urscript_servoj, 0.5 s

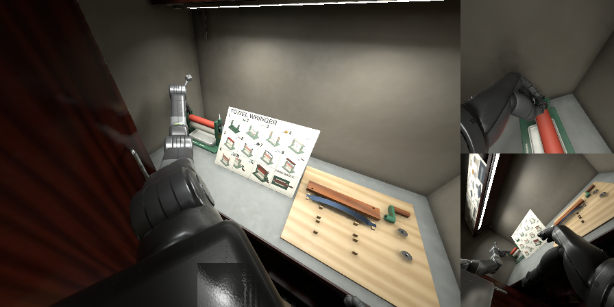R joints -31 12 -2 139 -86 58 -162, 197 -21 182, -28 96 6, 96 27 3, 96, tips 15 -12 123, 21 106 124, 4 106 125, -13 107 122, -28 104 102. L joints 16 63 61 49 2 -64 60, 187 953 185, 50 29 -82, 51 -86 1, 8, tips 16 -30 124, 15 -61 125, 7 -45 62, -10 -42 56, -22 -41 51. Torso joints 387. Base. Head 63 41. Camera 26 78 587, 34 67 -66, 89 -45 0
servoj([-0.5428, 0.2136, -0.0409, 2.4235, -1.5032, 1.0123, -2.8319]) # right
rq_move(0) # right
set_thumb([0.015, -0.012, 0.123]) # right
set_index([0.021, 0.106, 0.124]) # right
set_middle([0.004, 0.106, 0.125]) # right
set_ring([-0.013, 0.107, 0.122]) # right
set_little([-0.028, 0.104, 0.102]) # right
servoj([0.2801, 1.0979, 1.0713, 0.8561, 0.0345, -1.1226, 1.0495]) # left
rq_move(234) # left
set_thumb([0.016, -0.030, 0.124]) # left
set_index([0.015, -0.061, 0.125]) # left
set_middle([0.007, -0.045, 0.062]) # left
set_ring([-0.010, -0.042, 0.056]) # left
set_little([-0.022, -0.041, 0.051]) # left
set_torso([0.387])
set_base([0.000, 0.000, 0.0000])
set_head([1.0995, 0.7204])

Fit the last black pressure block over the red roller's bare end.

servoj([0.2689, 1.0762, 1.0830, 0.8495, 0.0276, -1.0967, 1.0504]) # left
rq_move(255) # left
set_thumb([0.017, -0.050, 0.117]) # left
set_index([0.019, -0.042, 0.118]) # left
set_ring([-0.010, -0.042, 0.057]) # left
set_little([-0.021, -0.042, 0.051]) # left
set_base([0.000, 0.000, 0.0004])
